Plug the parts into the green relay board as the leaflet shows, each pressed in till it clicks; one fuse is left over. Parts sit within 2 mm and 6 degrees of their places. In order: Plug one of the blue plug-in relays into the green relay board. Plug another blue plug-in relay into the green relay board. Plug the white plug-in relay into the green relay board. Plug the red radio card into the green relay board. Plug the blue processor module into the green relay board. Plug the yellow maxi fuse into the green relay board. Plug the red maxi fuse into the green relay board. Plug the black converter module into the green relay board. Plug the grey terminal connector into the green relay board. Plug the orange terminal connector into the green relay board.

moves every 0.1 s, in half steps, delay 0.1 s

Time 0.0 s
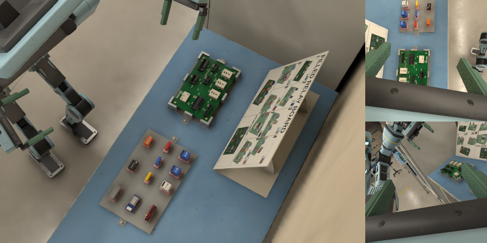C566 R411806394581507558554530421110e345875348 L502816460475573436424526559110e476809552

hold
B503497500
B509491500
B517483500
B524476500
B529472500
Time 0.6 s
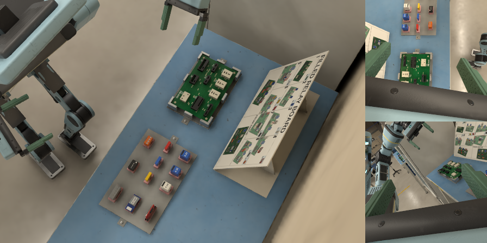C566 R412806387581507558554530421110e345875343 L503816453475573436424526559110e476809546

B530471500
B527473500
B522478500
B515486500
B506494500
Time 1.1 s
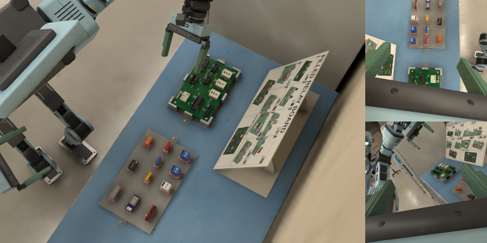C566 R413806366581507558554530421110e346875322 L503816432475573436424526560110e477809525

hold
hold
hold
hold
hold
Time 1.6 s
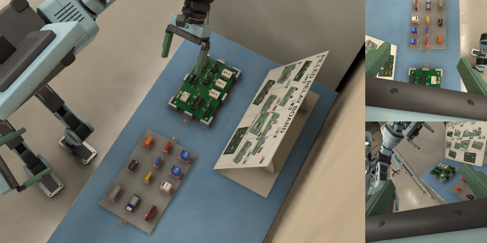C566 R413806366581507558554530421110e347875320 L503816432475573436424526559110e477809523

hold
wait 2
L501500502500498500500
L505502507501496502500
L508504514501494502500
L512504521503490500500
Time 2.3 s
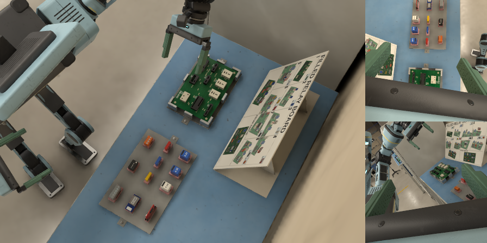C566 R413806366581507558554530421110e347875320 L504816432476573436422525558110e477809524

L513506525504488502500
L514508530503486505500e491504521
L518510536503482505500e487506526
L519512540505480504500e488510528
L521516544505478507500e489514530
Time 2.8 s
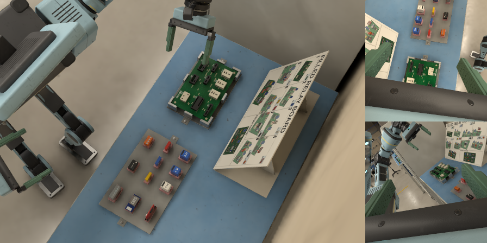C566 R413806366581507558554530421110e347876320 L508818441483574435414521547110e475811529

L523518545504476509500e489520533
L522522548504474509500e489522533
L520526549504472509500e487524534
L520530549505472511500e489528533
L519534548505472514500e492532530
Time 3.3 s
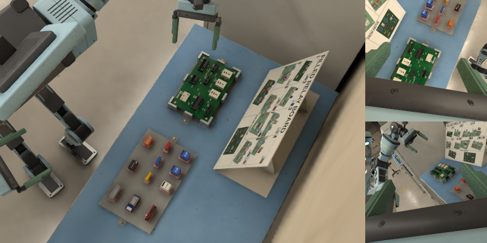C566 R413806366581507558554530421110e347876320 L514824454492576435404511525110e471817538

L519538543503472515500e492538530
L515542538502472516500e493540527
L514546534503472518500e495542523
L511550526503474518500e500548520
L507552517503476518500e502550516
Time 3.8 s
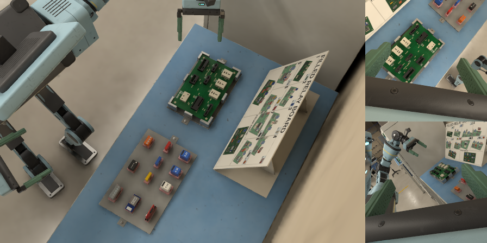C566 R413806366581507558554530421110e347876320 L519836465498576435400496498110e470828546

L506552508503476518500e506548508
L503550498503478518500e510546500
L499550488503480518500e514544495
L496548481503482518500e519546492
L494544470503484515500
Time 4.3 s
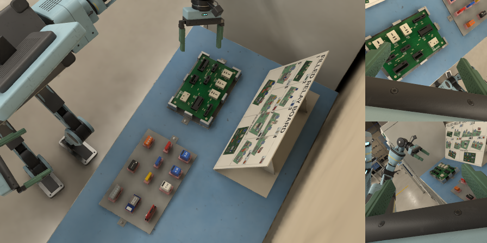C566 R413806366581507558554530421110e347875320 L520850464498577436405479477110e472842548

L491540460505486514500e525544480
Re498500501 L489536454505486514500e526540471
L487528448505488511500e528528470
L482522444505490507500e526526467
L480516441505492504500e526522464
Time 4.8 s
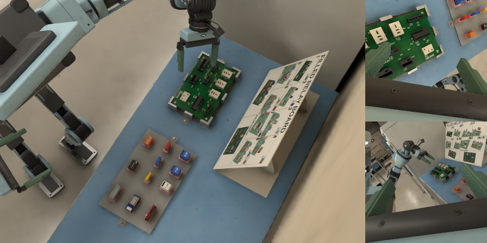C566 R413806366581507558554530421110e346876320 L517860452497580439412469464110e478852541

L479512439505492504500e529512457
L477506440506492501500e527508456
L475502441506492498500e526500454
L474498443506494498500e525492455
L475494444505494497500e523490457
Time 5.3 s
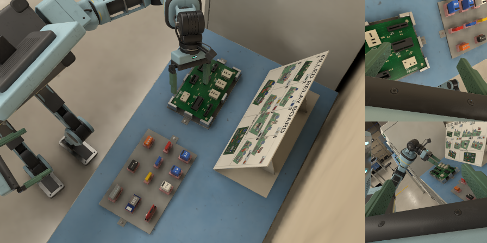C566 R413806366581507558554530421110e346875320 L511862436500583444416470456110e486856530

L476492449504494495500e520486459
L476490453504494492500e516480464
L477488457503494490500e514480465
L478488462503494490500e513482466
L478488466503494493500e510476469
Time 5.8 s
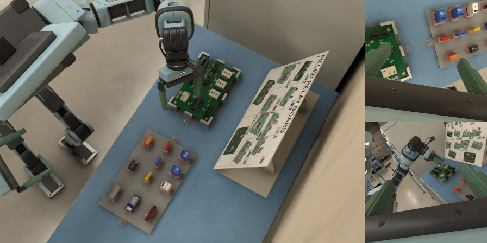C566 R413806366581507558554530421110e347876320 L504860422509585448417478449110e491851519

L481486470501494492500e507472473
L484490474501494492500e507480478
L485492479501496492500e505482477
L487490482501498492500e504482485
L490490485501498494500e504484485
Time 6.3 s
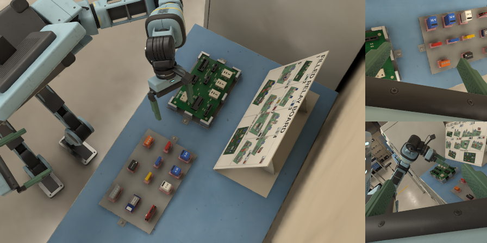C566 R413806366581507558554530421110e347875320 L499856415518585450418485445110e493845511

L492492489499496496500e501488487
L494496492e500490493
L497498495500500497500
hold
L499500498
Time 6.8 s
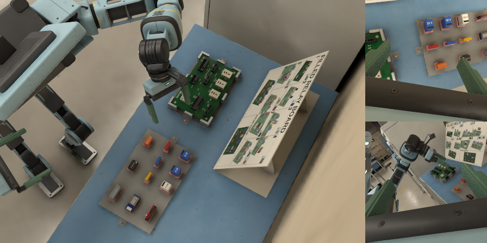C566 R413806366581507558554530421110e347875320 L497855413522584451418488443110e493842509

hold
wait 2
R500498500 L504504492501494502460
R500494500 L509510481503490500460
R500490500 L516518464506482498460
R500486500 L522524452509474499460
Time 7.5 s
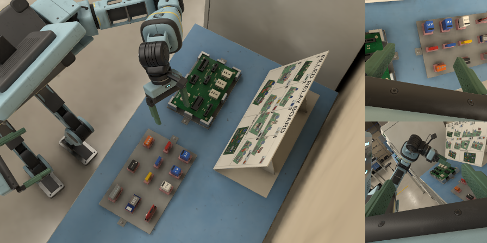C566 R413806366581507558554530421110e347875320 L498856410523585453421489440090e494842506

R500480497 L525528443512472499462
R499478498 L527530441512470499500
R500478500 L525532443510470497500
R500478500 L522536448510472497500
R500480500 L517544458506478498500
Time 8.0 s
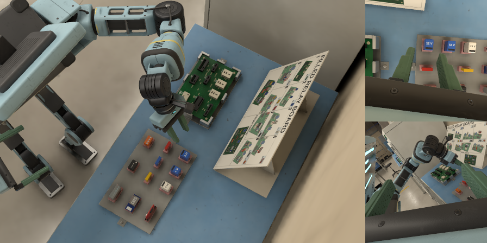C566 R413801366581507558554530421110e348870319 L505864395534589469439496421038e495841485

R500482500 L512546472504486499500
R501488502 L507536485502492499500
R500492500 L504522495
L499510498e500498500
L500502500500500500500
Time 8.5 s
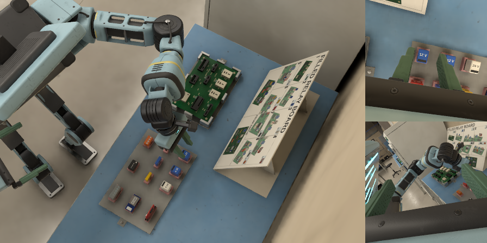C566 R413796366581507558554530421110e350866318 L508874389538590477450500413038e495844475

hold
hold
L498512501500500500496
L498526501
L501540502
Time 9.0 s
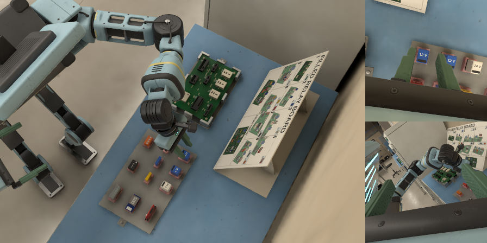C566 R413796365581507558554530421110e350866318 L508876389538590477450500413034e495844476

L502548503
L501548502
L501538502
L500528500
L500520500
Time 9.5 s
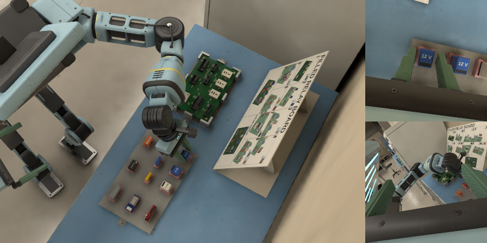C566 R413796365581507558554530421110e349866318 L508887389538589477450500413034e495850477

hold
L500502500
L500500500499502498478
hold
L500500500500500500500
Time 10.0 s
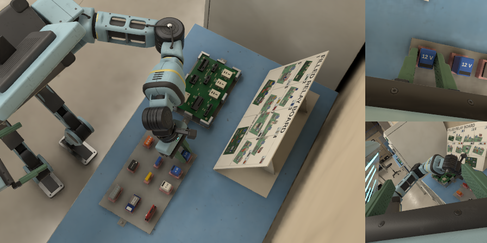C566 R413796365581507558554530421110e349866318 L508889389539589477449500414022e495851478

hold
hold
hold
L500486500
L502474503
L510468520
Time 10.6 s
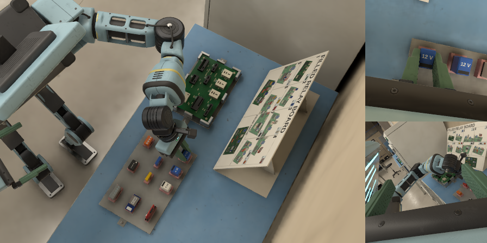C566 R413796365581507558554530421110e349866318 L508887389539589477449500414021e495851478

L520470542
L532474566
L540482584e502488582
L545488594
L546490595
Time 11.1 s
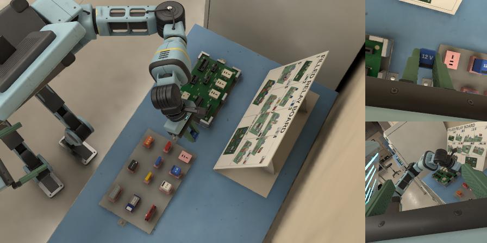C566 R413796365581507558554530421110e349866318 L516881405539589477449500414021e496848491

L546492592
L545492591
L545490594
L545490594
L546490592
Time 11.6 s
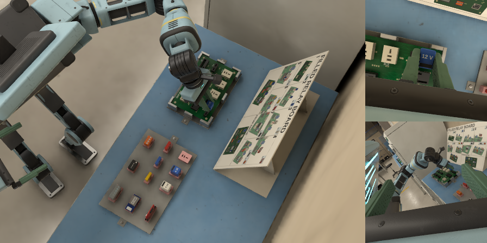C566 R413796365581507558554530421110e349866318 L529878431539589477449500414021e492848515

L546490592
L543492592
L542496586
L536502575
L530508562
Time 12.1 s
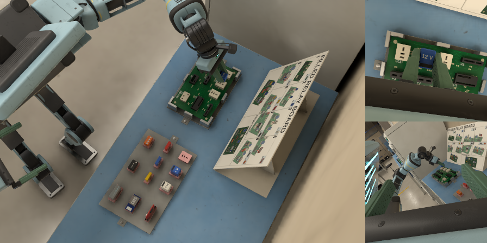C566 R413796366581507558554530421110e349866318 L541876456539589477449500414021e484849532

R500500500 L519514540
L510516520503500500500
L503510505
hold
hold
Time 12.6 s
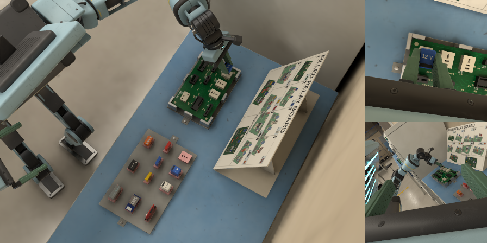C566 R413796366581507558554530421110e349866318 L544879463539589478449501414021e481849538

L500500500
hold
L502506499499500498500
L503510498
L503510498
L502508499
L500508500
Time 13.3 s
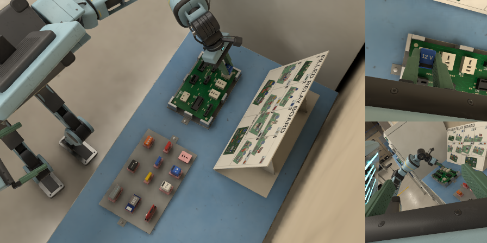C566 R413796366581507558554530421110e349866318 L545881463540589477449501414021e481849538

L500508500
L500514500
L500520500
L502526499
L503528498
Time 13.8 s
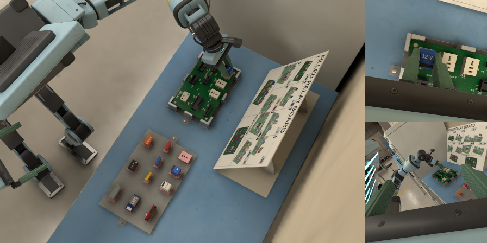C566 R412796366581507558554530421110e349866318 L545883463540589477449501414021e481850538

L503528498
L503522498500500503500
L502508499
L500498500
L500496500
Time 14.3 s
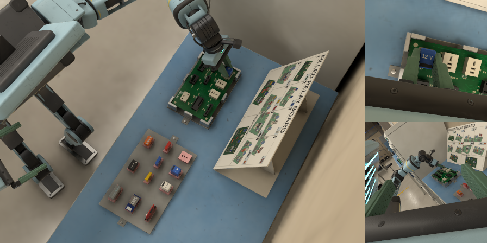C566 R412796366581507558554530421110e349866318 L545884463540589477450500414021e480850538

hold
hold
hold
L500498500
L500496500
hold
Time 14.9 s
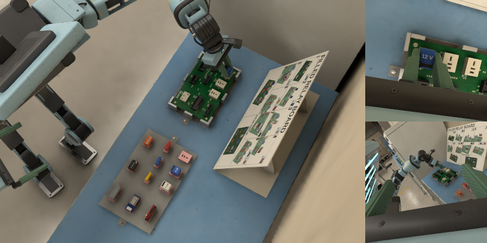C566 R413796366581507558554530421110e349866318 L545884463540589477450500414021e480850538

hold
hold
L498502501
L498506501500500500510
hold
hold
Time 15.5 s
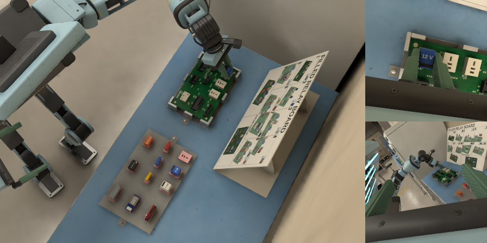C566 R413796366581507558554530421110e349866318 L545884463540589477450500414029e480850538

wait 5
L502502499
hold
hold
hold
L498484501
L500470500
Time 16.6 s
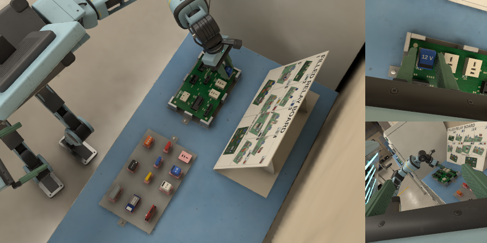C566 R413796366581507558554530421110e349866318 L545885463540589477450500414031e480850538

L498462494
L492464486
Re499500498 L479472461e515490477
L468484434500500500507e523490464
L461492417e528494453
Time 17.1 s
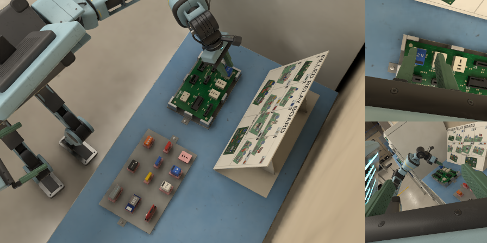C566 R413796366581507558554530421110e349866318 L543876459540589477449500414031e483849535

L456500411e529496445
L455502409e531496436
L455502409e528496433
L453504410e526496430
L453504410e524498427
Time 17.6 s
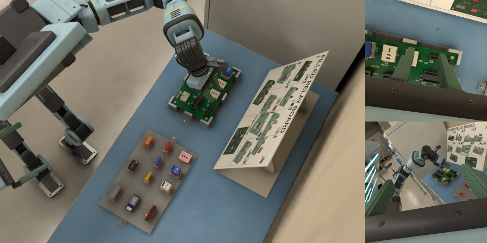C566 R413796366581507558554530421110e349866318 L531875435540589477450500414038e491847519

L455504409e520498422
L455502409e516496420
L455502409498500501500e511490416
L453506410
L455502409
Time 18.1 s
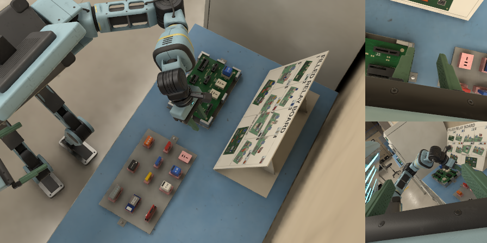C566 R413796366581507558554530421110e349866318 L518876410539589477450500414038e496846497

L455504409
L456504414
L458506417
L463508428
L471510442
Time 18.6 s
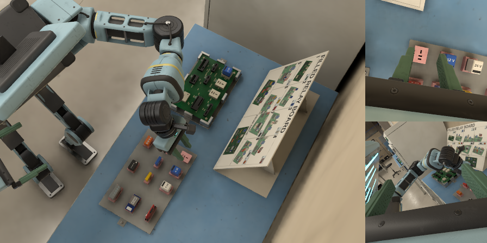C566 R413796366581507558554530421110e349866318 L506877385539589477450499414038e494845473

L481510462
L489510478
L496506491
hold
hold
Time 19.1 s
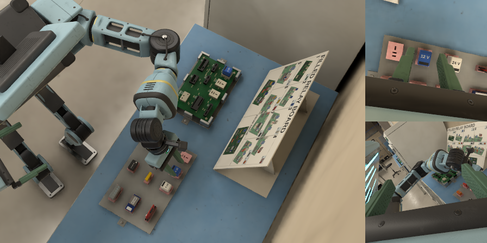C566 R413796366581507558554530421110e349866318 L501880376539589477450499414038e492846463

L498512501500500500496
L498526501
L500534500e502510506
L500534500
L498528501
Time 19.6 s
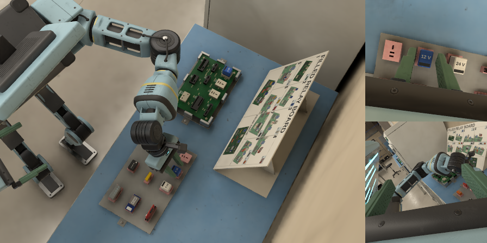C566 R413796366581507558554530421110e349866318 L501885376539589477450499414034e492848464

L498522501
L500512500
hold
hold
L500500500500500500478
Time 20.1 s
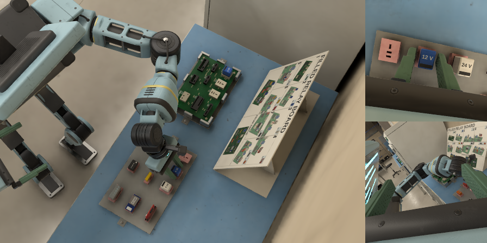C566 R413796366581507558554530421110e349866318 L501889376539589477450499414034e492850464

hold
hold
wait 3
L500486500
L502472503
L511468522
